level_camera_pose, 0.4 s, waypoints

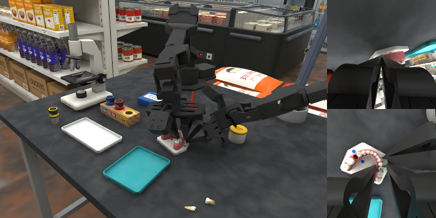R 61 370 560, 24 96 12, 90 -18 -40, 18. L 85 385 573, -76 60 23, -48 -28 -83, 0. Camera 1167, 2 45 89, 100 -3 0
R515593390524596512590482460018 L521596393424560523452472417000

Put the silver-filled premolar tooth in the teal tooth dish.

R515592390524596512590483460003
